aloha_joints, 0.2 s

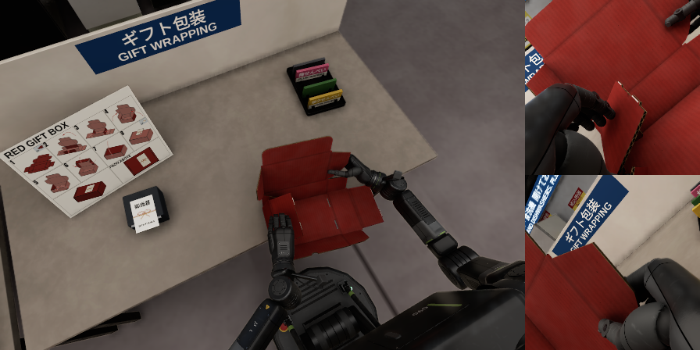R joints 4 18 -5 79 123 -41 -20, 490 -155 906, 21 98 1, 97 -21 9, 0, tips 16 42 123, 21 56 124, 5 51 124, -12 48 120, -27 52 109. L joints 12 43 -58 123 -21 -44 62, 380 76 873, 44 -21 -87, -79 38 -49, 66, tips 14 -10 125, 20 -92 126, 4 -90 125, -12 -92 122, -28 -93 108. Torso joints 368. Base. Camera 233 237 1818, 34 -18 -92, -44 -90 1
[0.210, 0.757, -1.007, 2.154, -0.370, -0.760, 1.075, 0.68, 0.014, -0.010, 0.125, 0.020, -0.092, 0.126, 0.004, -0.090, 0.125, -0.012, -0.092, 0.122, -0.028, -0.093, 0.108, 0.069, 0.313, -0.080, 1.385, 2.152, -0.723, -0.352, 0.00, 0.016, 0.042, 0.123, 0.021, 0.056, 0.124, 0.005, 0.051, 0.124, -0.012, 0.048, 0.120, -0.027, 0.052, 0.109, 0.368, 0.000, 0.000, 0.000]

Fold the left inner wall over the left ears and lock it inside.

[0.291, 0.785, -1.055, 2.145, -0.238, -0.744, 1.013, 0.37, 0.016, -0.032, 0.122, 0.020, -0.077, 0.126, 0.004, -0.084, 0.125, -0.012, -0.092, 0.122, -0.028, -0.092, 0.108, 0.069, 0.311, -0.084, 1.387, 2.149, -0.724, -0.353, 0.00, 0.011, 0.065, 0.112, 0.020, 0.047, 0.121, 0.005, 0.036, 0.115, -0.012, 0.048, 0.120, -0.027, 0.052, 0.109, 0.368, 0.000, 0.000, 0.000]
